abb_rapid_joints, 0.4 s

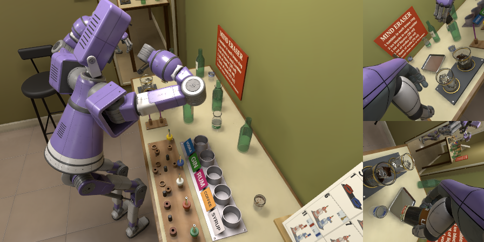R joints 127 43 -75 136 70 -83 15, 435 -65 258, 48 -31 -82, 41 91 -10, 34, tips 17 21 124, 21 70 126, 4 70 126, -12 68 121. L joints 89 78 -31 109 108 -87 -20, 430 310 271, 0 0 -100, -61 79 0, 40, tips 15 -19 125, 24 -74 125, 6 -75 125, -10 -40 66. Torso joints 417. Base. Camera -255 -922 956, 49 54 -69, 71 -70 -4
T_ROB_R: MoveAbsJ [126.9,43.5,-74.8,135.8,69.8,-83.3,14.6], vmax, fine, tool0;
T_ROB_R: g_MoveTo 34.2;
T_ROB_R: Set_thumb [17.2,20.8,124.2];
T_ROB_R: Set_index [21.4,70.3,125.9];
T_ROB_R: Set_middle [4.3,69.8,125.7];
T_ROB_R: Set_ring [-12.4,68.2,121.4];
T_ROB_L: MoveAbsJ [89.0,77.9,-30.9,108.6,108.5,-87.0,-19.9], vmax, fine, tool0;
T_ROB_L: g_MoveTo 40.3;
T_ROB_L: Set_thumb [15.1,-19.2,124.6];
T_ROB_L: Set_index [24.0,-74.4,125.3];
T_ROB_L: Set_middle [6.5,-74.5,125.4];
T_ROB_L: Set_ring [-9.9,-40.3,65.9];
Set_torso [417.3];
Set_base [0.0,0.0,0.0];

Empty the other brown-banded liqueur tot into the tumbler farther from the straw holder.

T_ROB_R: MoveAbsJ [122.8,28.2,-76.8,130.2,63.6,-79.3,16.4], vmax, fine, tool0;
T_ROB_R: g_MoveTo 19.3;
T_ROB_R: Set_thumb [18.2,54.9,113.2];
T_ROB_R: Set_index [20.4,49.6,119.9];
T_ROB_R: Set_middle [4.7,57.8,121.7];
T_ROB_R: Set_ring [-11.9,64.7,120.4];
T_ROB_L: MoveAbsJ [88.9,78.0,-30.9,108.6,108.6,-86.9,-19.9], vmax, fine, tool0;
T_ROB_L: g_MoveTo 40.6;
T_ROB_L: Set_thumb [14.4,-19.0,124.6];
T_ROB_L: Set_index [23.9,-74.5,125.3];
T_ROB_L: Set_middle [6.5,-74.6,125.4];
T_ROB_L: Set_ring [-9.9,-40.3,66.0];
Set_base [0.0,0.1,0.0];
